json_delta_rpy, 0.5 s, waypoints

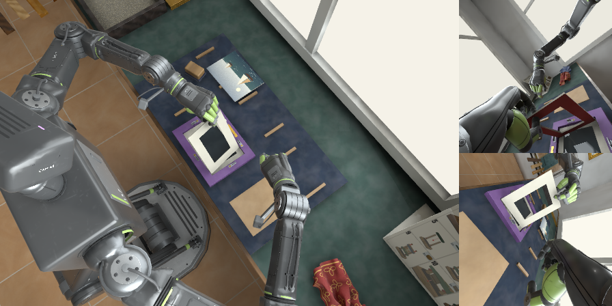R 494 -202 125, 49 1 -87, -1 100 1, 30, tips 16 16 107, 16 78 107, 6 43 74, -10 40 66, -21 39 59. L 407 16 170, 21 -55 -81, -24 77 -59, 0, tips 17 -37 106, 19 -50 107, 7 -45 62, -10 -43 56, -22 -42 51. Base. Camera 238 -318 1042, 17 25 -95, 81 -58 -1

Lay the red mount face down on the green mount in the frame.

{"right": {"position": {"x": 0.2, "y": -0.3, "z": -0.2}, "rotation": {"roll": 0.1, "pitch": 0.0, "yaw": 0.0}, "thumb": {"thumb_x": 0.2, "thumb_y": -0.5, "thumb_z": -0.4}, "index": {"index_x": 0.2, "index_y": 0.2, "index_z": -0.3}, "middle": {"middle_x": 0.0, "middle_y": 0.0, "middle_z": 0.1}, "ring": {"ring_x": 0.0, "ring_y": -0.1, "ring_z": 0.0}, "little": {"little_x": -0.2, "little_y": 0.4, "little_z": 0.1}}, "left": {"position": {"x": 13.3, "y": -12.8, "z": -5.2}, "rotation": {"roll": -4.3, "pitch": -1.2, "yaw": -10.9}, "thumb": {"thumb_x": 2.4, "thumb_y": -16.6, "thumb_z": -10.6}, "index": {"index_x": 3.0, "index_y": 13.6, "index_z": -9.9}, "middle": {"middle_x": 0.0, "middle_y": 0.0, "middle_z": -0.1}, "ring": {"ring_x": -0.1, "ring_y": -0.3, "ring_z": -0.2}, "little": {"little_x": 0.7, "little_y": 0.9, "little_z": 0.7}}}
